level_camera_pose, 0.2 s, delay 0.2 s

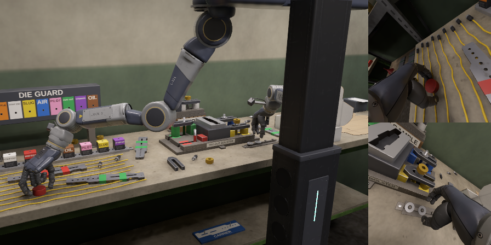R 344 461 1468, 0 100 0, -21 0 98, 41, tips 15 19 124, 24 75 125, 6 75 126, -10 41 66, -21 39 59. L -462 499 986, 0 100 0, 74 0 67, 52, tips 15 -13 124, 23 -80 125, 6 -80 126, -10 -40 66, -21 -39 60. Base. Camera 518, 0 27 96, 100 -1 0
R586615617500600500479500598041t500500500i500500500m500500500r500500500l500500500 L385625497500600500574500567052t500500500i500500500m500500500r500500500l500500500 B500500500

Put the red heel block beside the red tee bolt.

R586615617500600500479500598042l500500499 L385625496500600500574500568038t500493500i500508500m500508500l501500499
